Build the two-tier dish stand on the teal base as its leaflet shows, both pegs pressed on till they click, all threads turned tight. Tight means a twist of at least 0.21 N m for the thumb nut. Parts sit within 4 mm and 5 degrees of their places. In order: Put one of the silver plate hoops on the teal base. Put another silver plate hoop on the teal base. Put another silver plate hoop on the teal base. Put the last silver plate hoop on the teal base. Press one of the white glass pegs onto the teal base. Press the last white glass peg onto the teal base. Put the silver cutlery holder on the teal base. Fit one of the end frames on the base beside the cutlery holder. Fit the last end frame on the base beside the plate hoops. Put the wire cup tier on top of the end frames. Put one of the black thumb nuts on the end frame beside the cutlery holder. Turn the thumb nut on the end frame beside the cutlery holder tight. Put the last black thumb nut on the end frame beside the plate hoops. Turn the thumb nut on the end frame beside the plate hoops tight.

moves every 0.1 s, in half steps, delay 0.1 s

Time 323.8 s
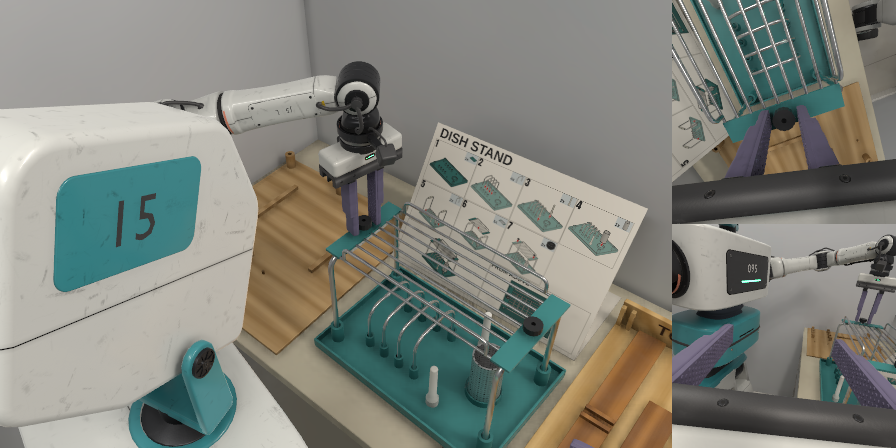C542 R545666324417507556556502583128e545691246 L501687453499600500423499436035e428635454

L500500500501392498500
L500500500500392500500e499490497
L500500500500392500500
L502498501500392500500
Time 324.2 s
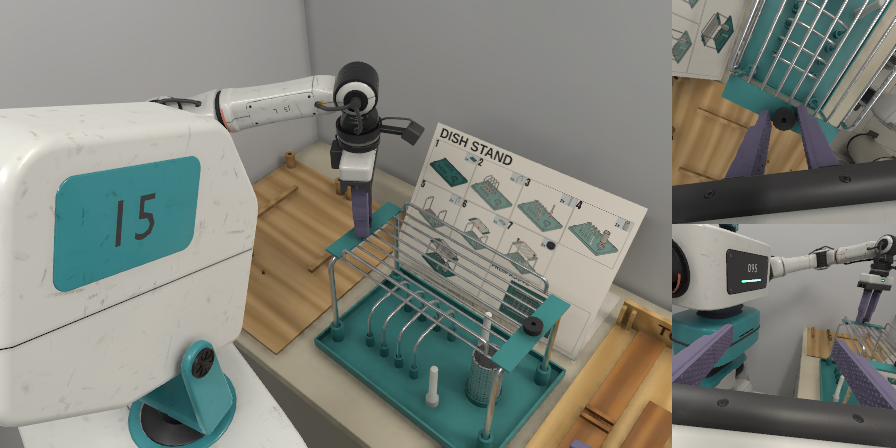C542 R545666324417507556556502583128e545691246 L501687453500600500496500400035e427633454

L500500500500392500500
L500500500500392500500
L500500500500392500500e497488497
L500500500500392500500
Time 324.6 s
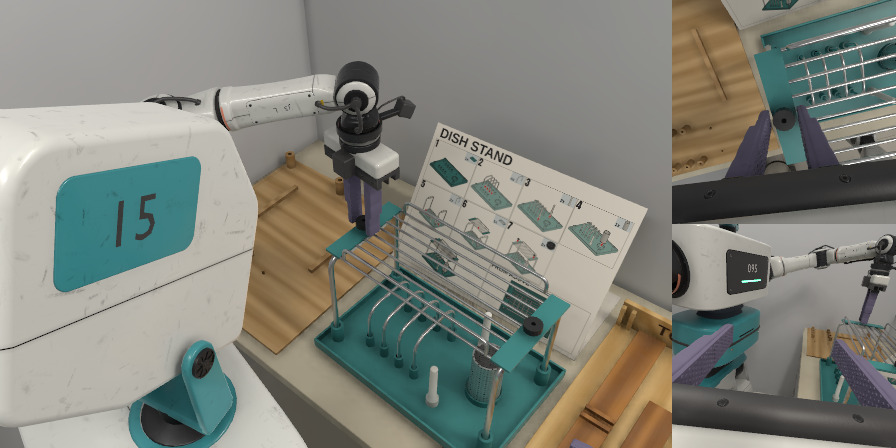C542 R545666324417507556556502583128e545691246 L501687453500600500571500430035e427632453

L500500500500392500500
L500500500500392500500
L500498500500392500500e499486496
L500498500500400500500
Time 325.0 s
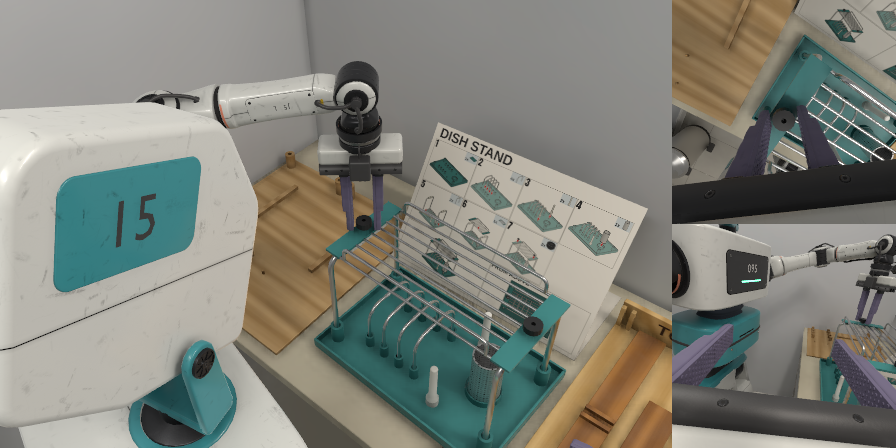C542 R545666324417507556556502583128e545691246 L501687453500600500600500505035e426630453

L500500500500438500500
L500502500500478500500
hold
L500500500500502500466
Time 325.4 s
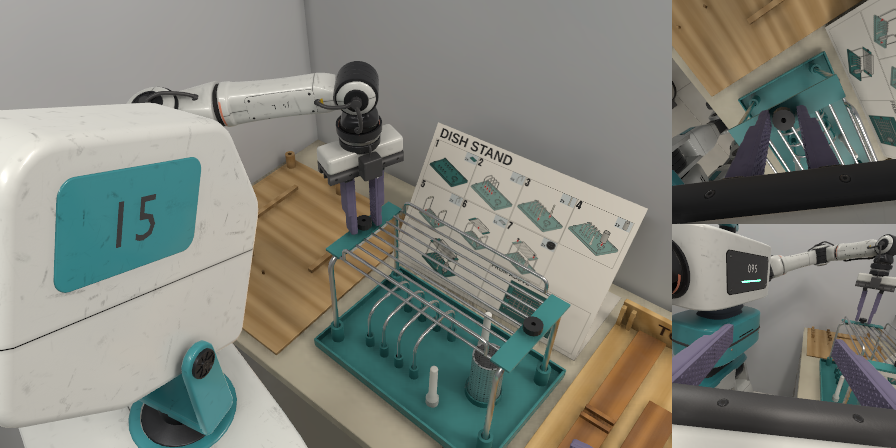C542 R545666324417507556556502583128e545691246 L501687453500600500590500543035e426629452

hold
hold
hold
hold
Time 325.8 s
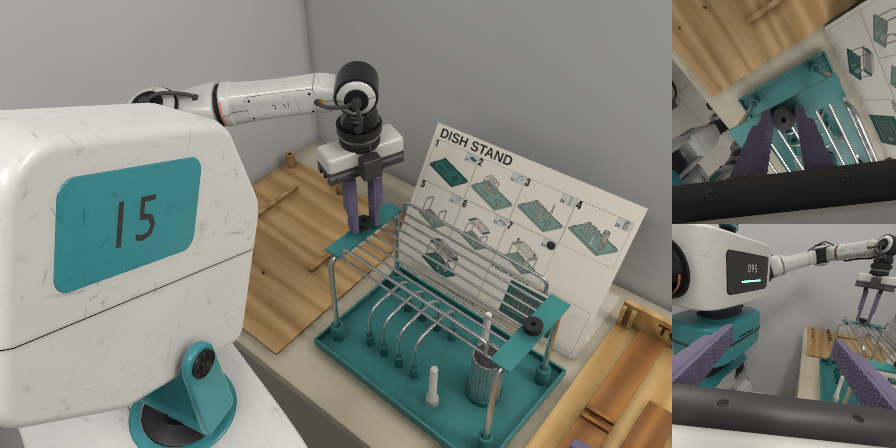C542 R545666324417507556556502583128e545691246 L501687453500600500591500542028e426629452

hold
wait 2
L500500500500546500500
L500500500500592500500
L500500500500606500500
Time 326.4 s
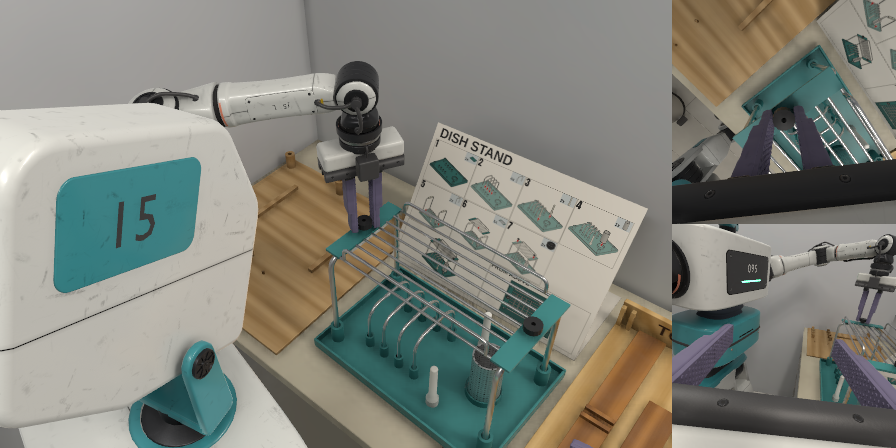C542 R545666324417507556556502583128e545691246 L501687453500600500598500519027e426629452

L500500500500608500500
L500500500500608500500e502502501
L500500500500608500500
L502500501500608500500
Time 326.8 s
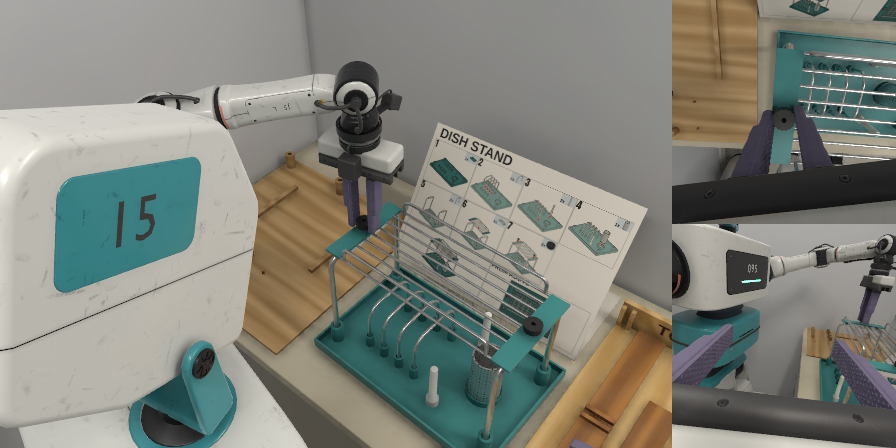C542 R545666324417507556556502583128e545691246 L501687453500600500580500440027e427631453

L500500500500608500500
L500500500500608500500
L500500500500608500500
L500500500500608500500e500502500
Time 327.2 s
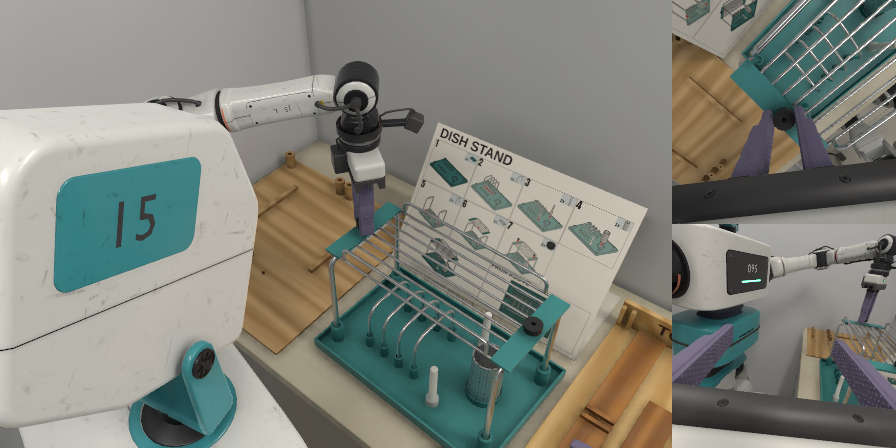C542 R545666324417507556556502583128e545691246 L501687453500600500510500401027e427633453

L500500500500608500500
L500500500500608500500
L500500500500608500500
L500500500500608500500
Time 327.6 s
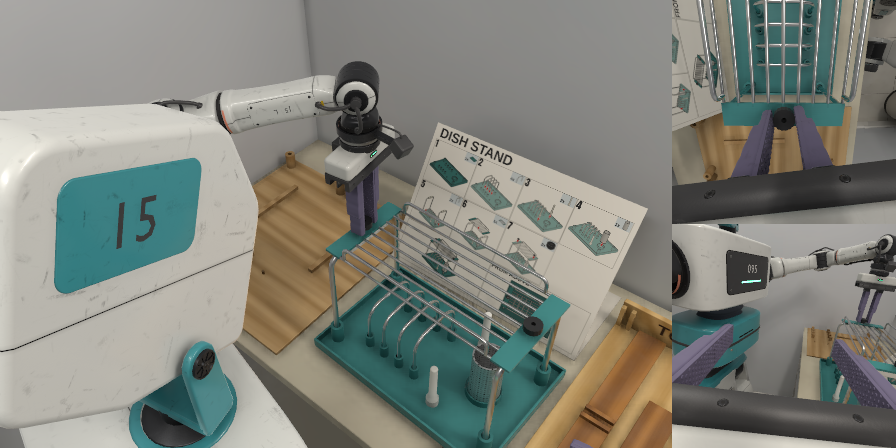C542 R545666324417507556556502583128e545691246 L501687453500600500433500426027e427634454

L500500500500608500500e502502501
L500500500500608500500
L500500500500608500500
L500500500500608500500
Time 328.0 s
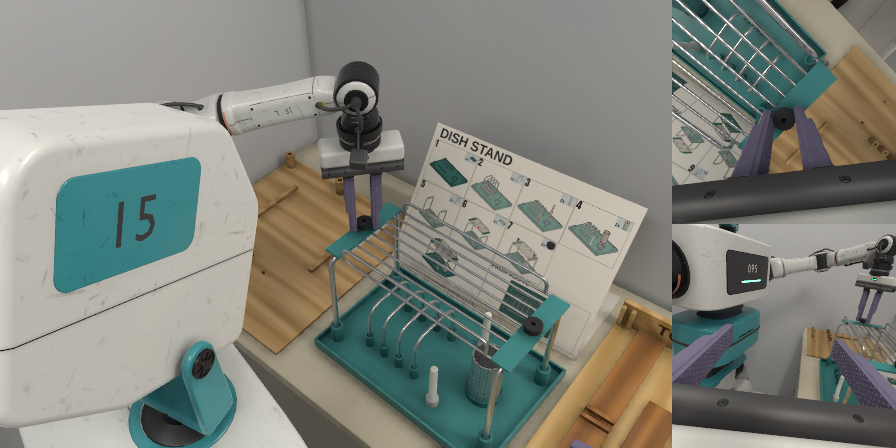C542 R545666324417507556556502583128e545691246 L501687453500600500400500499027e428636454

L500500500500608500500e500502500
L500500500500608500500
L500500500500602500510
L500500500500562500508
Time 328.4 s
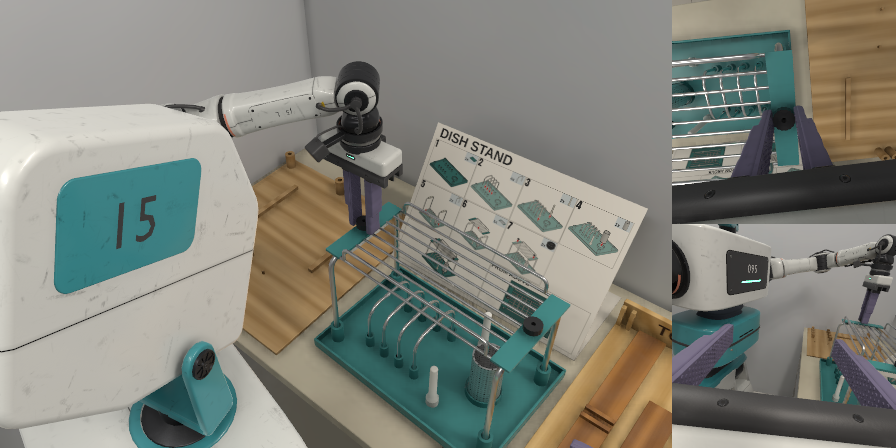C542 R545666324417507556556502583128e545691246 L501687453500600500431500573027e428637454

L500500500500520500500
hold
L500500500500500500500
hold
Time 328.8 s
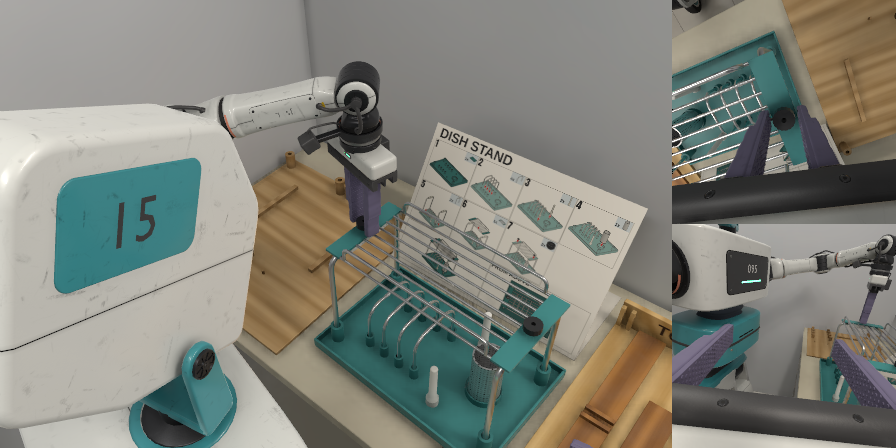C542 R545666324417507556556502583128e545691246 L501687453500600500446500584035e428638454

L500500500500492500500
L500500500500454500500
L500500500500414500500
L500500500500396500500e496490499
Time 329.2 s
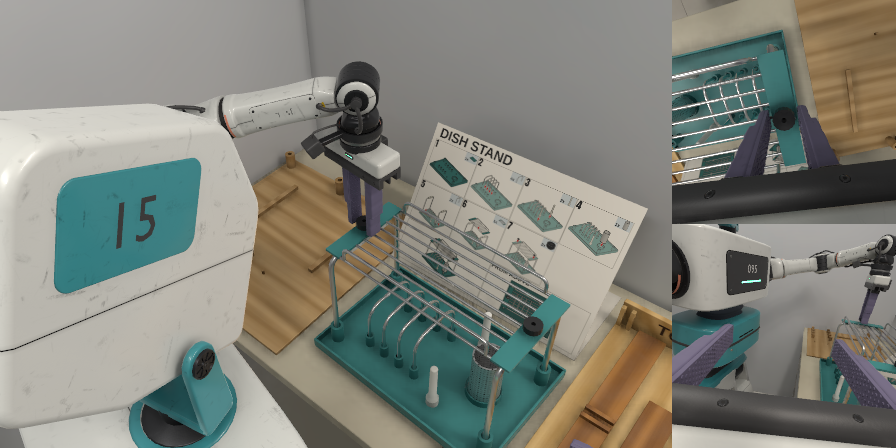C542 R545666324417507556556502583128e545691246 L501687453500600500427500568035e428638454

L500500500500392500500
L500500500500390500500
L500500500500392500500
L500500500500392500500
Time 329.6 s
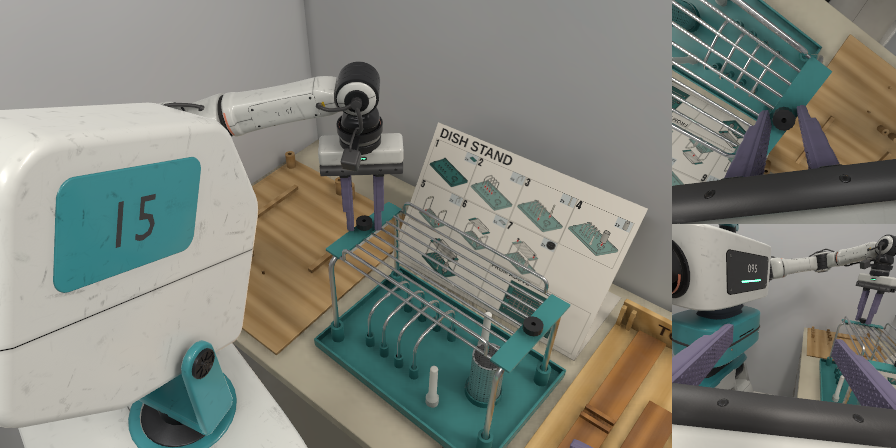C542 R545666324417507556556502583128e545691246 L501687453500600500400500492035e428636454

L500500500500392500500e494490498
L500500500500392500500
L500500500501392498500
L500500500500392500500
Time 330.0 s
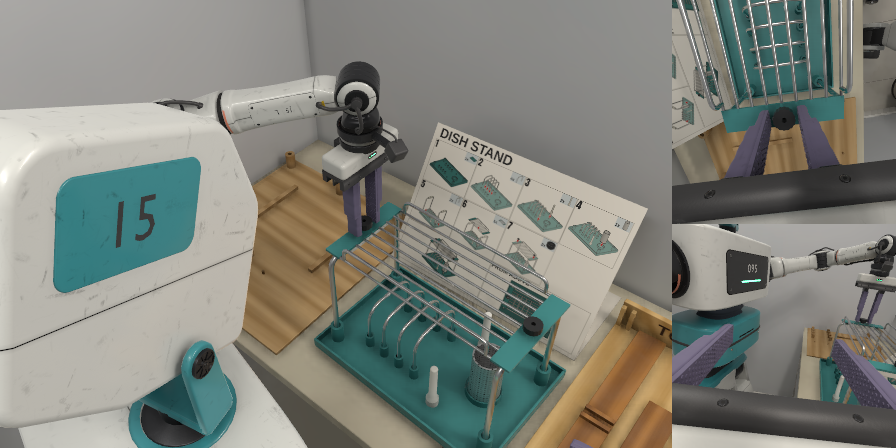C542 R545666324417507556556502583128e545691246 L501687453500600500439500421035e428635454

L500500500500392500500e499490497
L500500500500392500500
L500500500500392500500
L500500500500392500500
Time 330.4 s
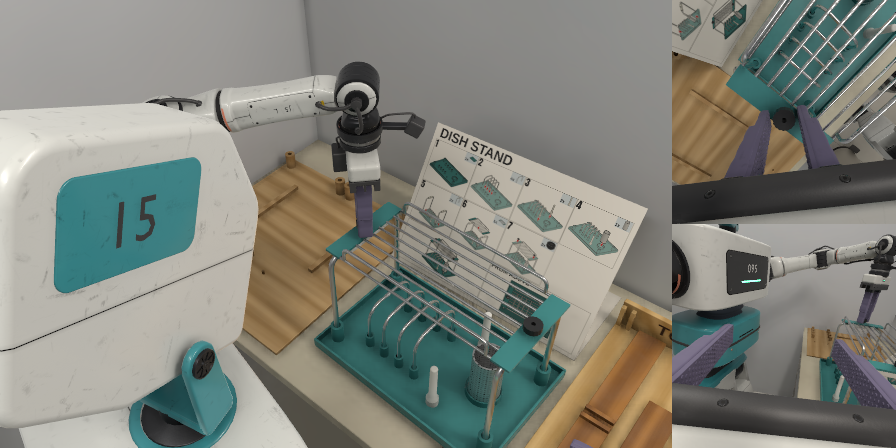C542 R545666324417507556556502583128e545691246 L501687453500600500517500401035e427633453

L500500500500392500500e497488497
L500500500500392500500
L500500500500392500500
L500500500500392500500
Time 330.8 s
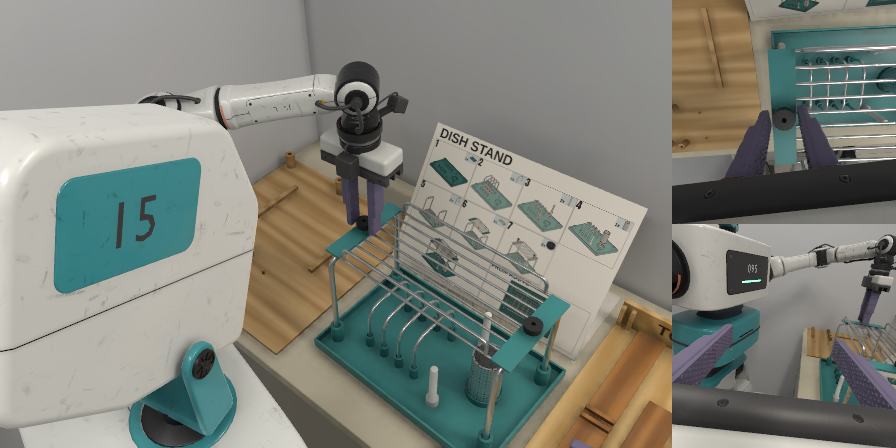C542 R545666324417507556556502583128e545691246 L501687453500600500584500446035e427631453

L500500500500392500500
L500500500500392500500
L500500500500400500500e499486496
L500500500500438500500
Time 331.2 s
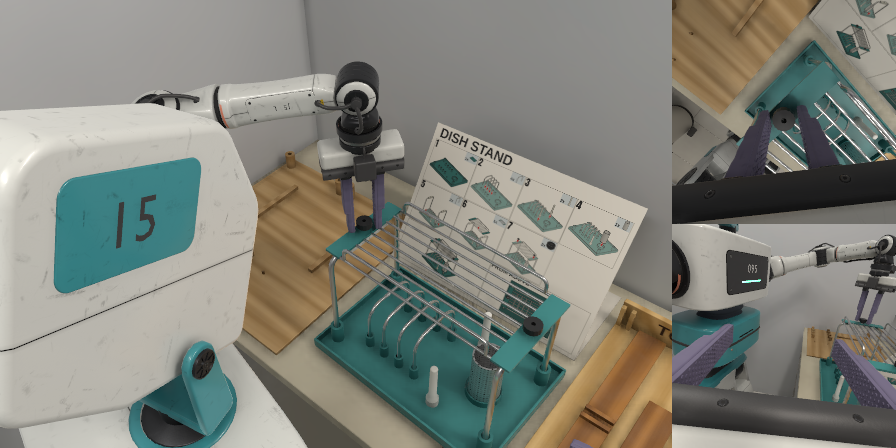C542 R545666324417507556556502583128e545691246 L501687453500600500597500525035e427630453

hold
hold
L500500500500500500465
hold
hold
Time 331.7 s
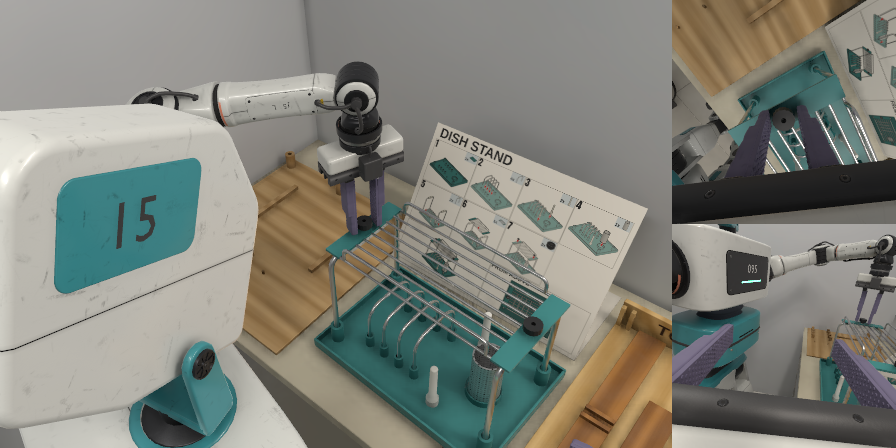C542 R545666324417507556556502583128e546691246 L501687453500600500591500543035e426629452

hold
hold
hold
L499500502500546500500
L499500502500594500500
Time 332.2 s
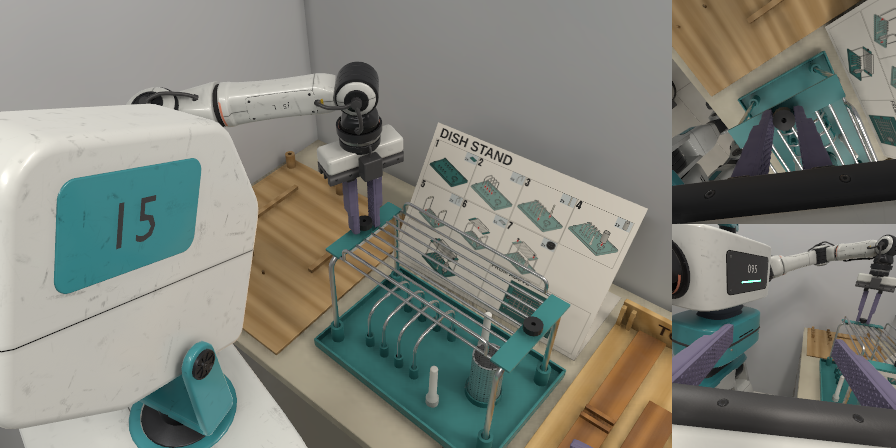C542 R545666324417507556556502583128e545691246 L501687453500600500590500543027e426629452

L499500502502608501500
L500500500502608501500
L500500500500608500500e499504502
L500500500500608500500
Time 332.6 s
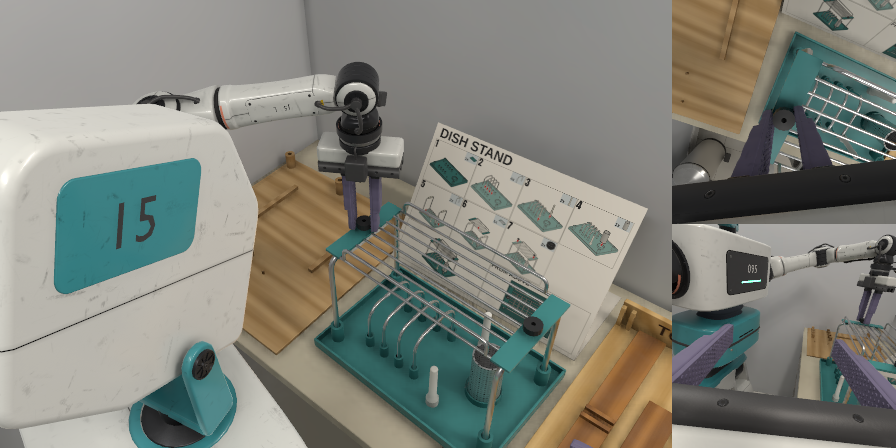C542 R545666324417507556556502583128e545691246 L501687453500600500595500468027e427631453

L500500500500608500500
L500500500500608500500
L500500500500608500500
L500500500500608500500e502502501
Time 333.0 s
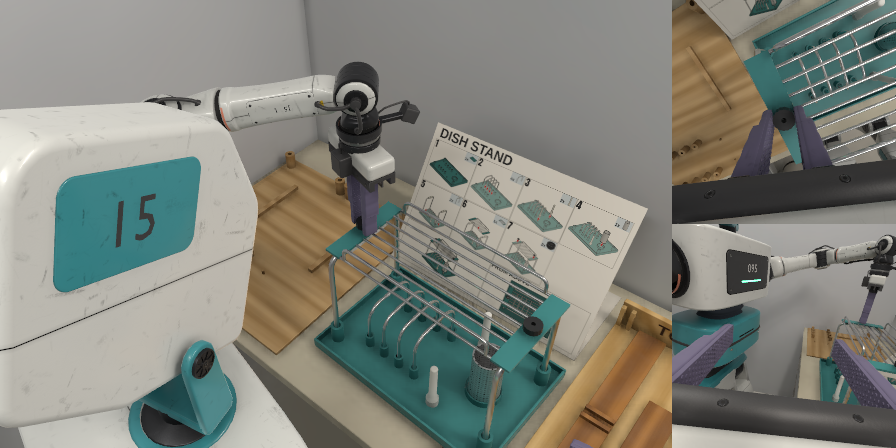C542 R545666324417507556556502583128e545691246 L501687453500600500540500408027e427633453

L500500500500608500500
L500500500500608500500
L500500500500608500500
L500500500500608500500
